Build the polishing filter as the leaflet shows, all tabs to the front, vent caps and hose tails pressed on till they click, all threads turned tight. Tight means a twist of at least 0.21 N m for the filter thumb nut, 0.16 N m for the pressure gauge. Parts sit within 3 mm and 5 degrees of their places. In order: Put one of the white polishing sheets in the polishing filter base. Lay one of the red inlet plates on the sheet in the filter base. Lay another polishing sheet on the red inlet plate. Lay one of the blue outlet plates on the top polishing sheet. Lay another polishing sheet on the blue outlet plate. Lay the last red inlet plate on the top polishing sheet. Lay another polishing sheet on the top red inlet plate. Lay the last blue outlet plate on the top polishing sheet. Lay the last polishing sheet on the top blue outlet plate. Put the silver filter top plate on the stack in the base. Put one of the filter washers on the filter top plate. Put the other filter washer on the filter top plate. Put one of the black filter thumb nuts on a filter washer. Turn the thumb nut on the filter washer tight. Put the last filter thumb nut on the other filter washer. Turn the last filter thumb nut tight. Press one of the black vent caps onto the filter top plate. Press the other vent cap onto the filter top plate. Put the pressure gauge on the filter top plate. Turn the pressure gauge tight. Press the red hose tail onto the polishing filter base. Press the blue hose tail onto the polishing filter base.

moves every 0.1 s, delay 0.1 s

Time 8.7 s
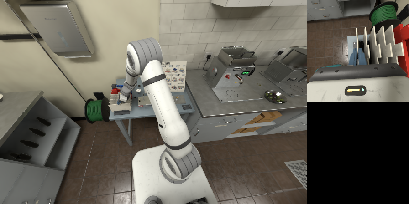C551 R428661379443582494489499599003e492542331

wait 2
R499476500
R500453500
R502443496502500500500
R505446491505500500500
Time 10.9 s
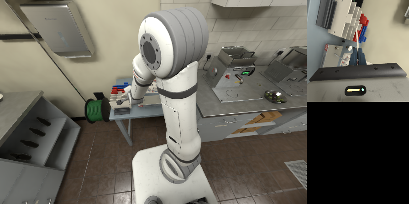C551 R459634383461552576453418532003e506523306

R549524522516492511500
R549525518512493517500
R547524513509494521500
R543523509507494524500
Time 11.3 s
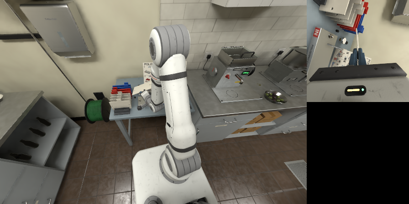C551 R480645391446527579466406509003e517540337

R536523506505495524500
R529524504504496522500
R518521502503498514500
R508517501502499506500
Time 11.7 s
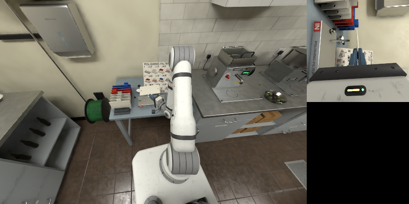C551 R494655394435503576498400501003e533563357

R501509500
hold
R500500500
hold
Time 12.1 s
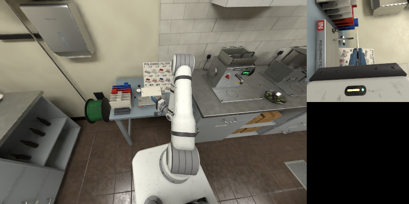C551 R495659394435500576500400500003e534566360

hold
R502503498
R503506497
R503507497
R502507497
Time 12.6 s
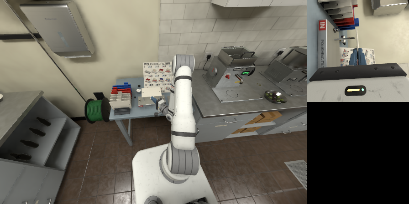C551 R495660393435500576500400500003e535568360

R501506498501499500500
R500505499
R500505500500500500500
R500504500
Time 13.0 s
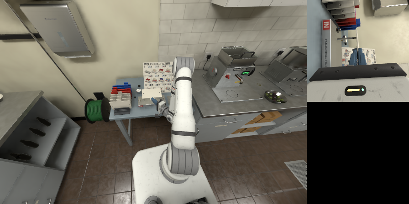C551 R496663392434499575500400499003e536571362

R500502500
hold
hold
R500512500497500500500
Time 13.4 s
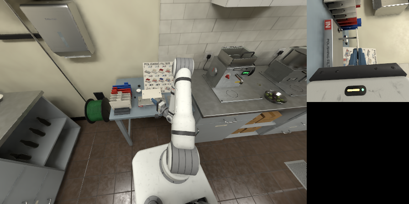C551 R496664392434500575500400500003e536572362

R500525500494500500500
R500531500492500499500
R500529500493500499500
R500523500495500499500
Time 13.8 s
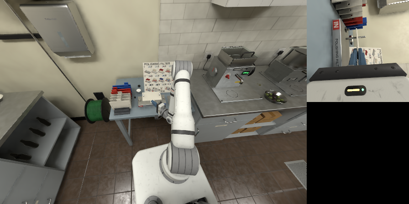C551 R496672392434505575500400507003e536578365

R500517500497500499500
R500508500
hold
hold
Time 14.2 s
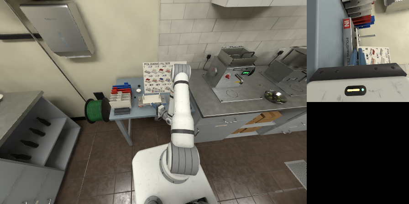C551 R496680393434510575498401512003e536583367

hold
R500500500
R500500500500500500536
hold
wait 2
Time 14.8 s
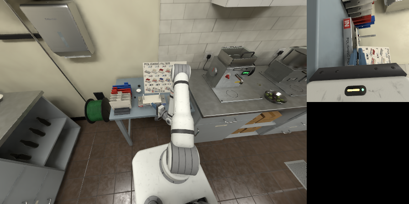C551 R496680393434510575498401512013e536583367

hold
hold
hold
hold
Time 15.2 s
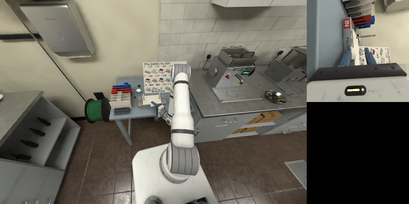C551 R496680393434510575498401512039e536583367

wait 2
R502498483
R503492469500500500480
R500474478499500499500
R494456498499500496500
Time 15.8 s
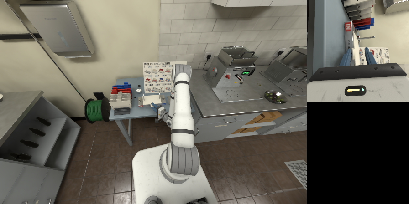C551 R496679386434510575498401512039e537583367

R482451510497499489500
R471456515495498483500
R460467519492500478500
R453477521490502476500
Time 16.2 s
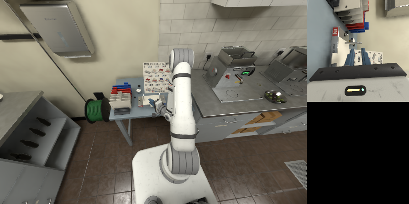C551 R489660388436523573484403516019e527554352

R448483522487506479500
R447487522484509483500
R445490522479512489500
R445492520476515494500
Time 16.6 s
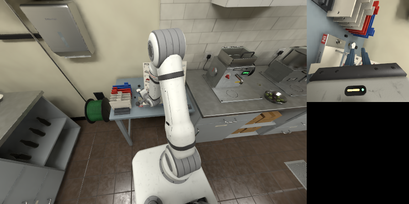C551 R468652398453553570458416535019e507534327

R447494517473515499500
R452496514473514503500
R463498512476511505500
R470500507481507506500
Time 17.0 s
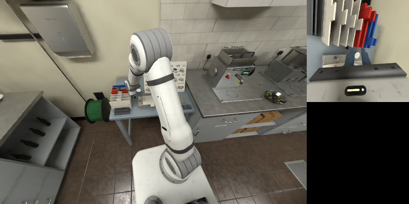C551 R444649407468580551470440574019e496535323

R472499505483505506500
R470499507481506507500
R464499509476506510500
R459500510473505513500
